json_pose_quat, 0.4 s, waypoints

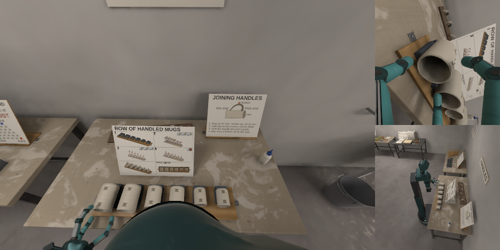R 299 330 74, 89 -33 -32, -5 -77 64, 99, tips 0 -58 153, 49 29 153, -50 29 153. Base. Head -16 48. Camera 106 -21 766, 64 -18 -74, -27 -96 0
{"arm": {"position": [0.299, 0.330, 0.074], "rotation": [0.304, 0.796, 0.157, 0.498], "gripper": 0.099, "thumb": [0.000, -0.058, 0.153], "index": [0.049, 0.029, 0.153], "middle": [-0.050, 0.029, 0.153]}, "base": [0.000, 0.000, 0.000], "head": [-0.278, 0.839]}

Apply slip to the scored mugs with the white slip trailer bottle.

{"arm": {"position": [0.288, 0.334, 0.085], "rotation": [0.306, 0.797, 0.154, 0.497], "index": [0.050, 0.029, 0.153]}, "head": [-0.275, 0.839]}
